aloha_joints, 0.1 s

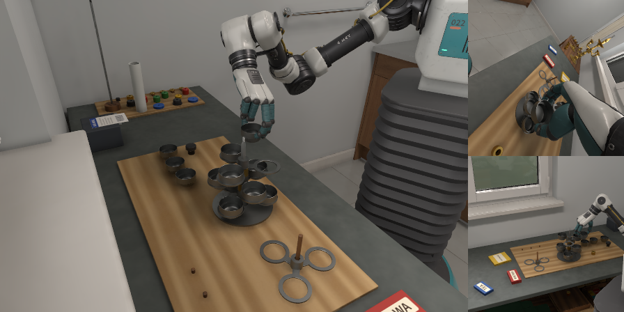R joints 38 41 99 72 -101 -51, 523 -361 965, 17 -9 -98, 39 92 -2, 48, tips 15 15 124, 24 78 126, 6 78 125, -10 43 56, -22 42 51. Torso joints 304. Base. Camera 1136 -1 1320, -71 -48 -52, -56 83 0
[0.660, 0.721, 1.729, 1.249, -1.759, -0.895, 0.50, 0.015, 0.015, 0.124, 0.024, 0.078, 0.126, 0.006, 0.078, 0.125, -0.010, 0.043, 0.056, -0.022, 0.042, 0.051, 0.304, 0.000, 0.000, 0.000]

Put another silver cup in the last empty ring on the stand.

[0.728, 0.548, 1.689, 1.089, -1.816, -0.908, 0.34, 0.016, 0.026, 0.123, 0.023, 0.071, 0.125, 0.006, 0.073, 0.124, -0.010, 0.043, 0.056, -0.022, 0.042, 0.051, 0.304, 0.000, 0.000, 0.000]
